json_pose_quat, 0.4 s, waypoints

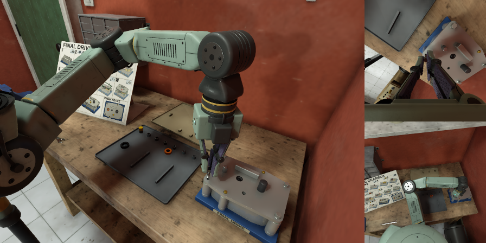R 615 -135 121, 0 0 -100, 93 -37 0, 6. Base. Camera 410 -372 432, 40 74 -54, 89 -46 4
{"arm": {"position": [0.615, -0.135, 0.121], "rotation": [0.003, 0.827, 0.563, 0.000], "gripper": 0.006}, "base": [0.000, 0.000, 0.000]}

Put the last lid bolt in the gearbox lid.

{"arm": {"position": [0.615, -0.136, 0.119], "rotation": [0.002, 0.825, 0.566, -0.004], "gripper": 0.000}}
